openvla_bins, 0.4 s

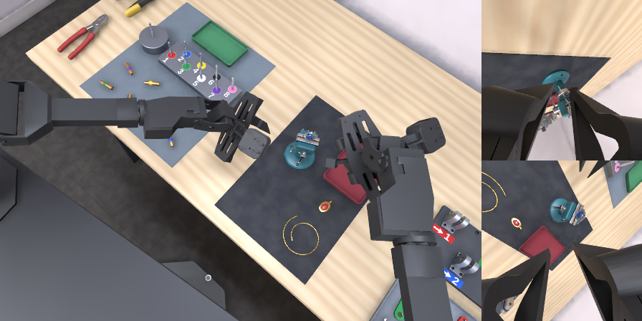R 200 -10 630, -3 -7 100, -40 -92 -7, 30. L 54 -54 767, 66 17 73, 47 -86 -23, 22. Camera 771, 4 -37 -93

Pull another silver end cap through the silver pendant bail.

128 128 128 128 128 128 115 103 115 79 122 94 141 115
